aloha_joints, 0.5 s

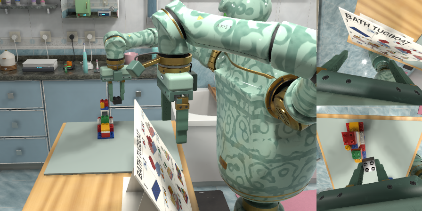R joints 116 66 -102 107 -118 112 -92, 456 -351 159, 0 1 -100, -100 -9 0, 30. L joints 158 54 -127 108 164 -117 84, 405 295 314, -1 0 -100, 0 -100 0, 110. Torso joints 315. Base. Camera 591 967 619, -21 -91 -35, -98 22 0
[2.753, 0.937, -2.210, 1.892, 2.862, -2.043, 1.472, 1.00, 2.020, 1.156, -1.786, 1.865, -2.060, 1.947, -1.602, 0.28, 0.315, 0.000, 0.000, 0.000]

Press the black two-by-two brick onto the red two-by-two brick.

[2.754, 0.937, -2.210, 1.892, 2.863, -2.044, 1.472, 1.00, 2.013, 1.122, -1.814, 1.562, -2.089, 1.963, -1.707, 0.18, 0.315, 0.000, 0.000, 0.000]
